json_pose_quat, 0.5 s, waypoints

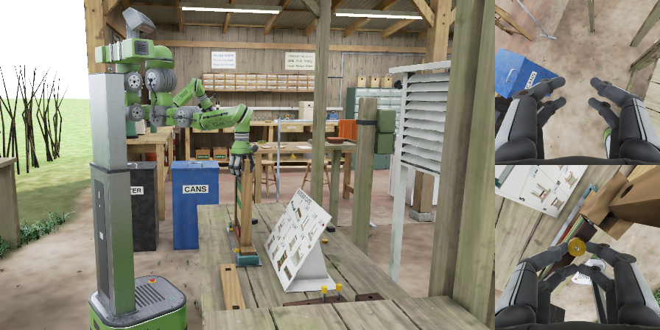R 206 -675 1028, 0 0 -100, -99 -13 0, 21, tips 19 -19 146, 18 18 146, -18 7 141, -18 -7 141. L 670 265 1209, 56 12 -82, -14 -96 -23, 37, tips 18 27 147, 18 -26 146, -18 -26 146, -18 26 146. Base. Camera -765 -1966 1364, 60 78 -18, 79 -61 1
{"right": {"position": [0.206, -0.675, 1.028], "rotation": [0.001, 0.752, -0.660, 0.002], "gripper": 0.021, "thumb": [0.019, -0.019, 0.146], "index": [0.018, 0.018, 0.146], "middle": [-0.018, 0.007, 0.141], "ring": [-0.018, -0.007, 0.141]}, "left": {"position": [0.670, 0.265, 1.209], "rotation": [0.093, -0.948, 0.102, -0.287], "gripper": 0.037, "thumb": [0.018, 0.027, 0.147], "index": [0.018, -0.026, 0.146], "middle": [-0.018, -0.026, 0.146], "ring": [-0.018, 0.026, 0.146]}, "base": [0.000, 0.000, 0.000]}

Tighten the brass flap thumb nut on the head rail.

{"right": {"position": [0.222, -0.681, 1.029], "rotation": [0.001, 0.382, -0.924, 0.002], "gripper": 0.006, "thumb": [0.018, -0.011, 0.144], "index": [0.018, 0.007, 0.143], "middle": [-0.018, 0.007, 0.143], "ring": [-0.018, -0.008, 0.143]}, "left": {"position": [0.671, 0.266, 1.208], "thumb": [0.018, 0.026, 0.147], "index": [0.018, -0.026, 0.147]}}
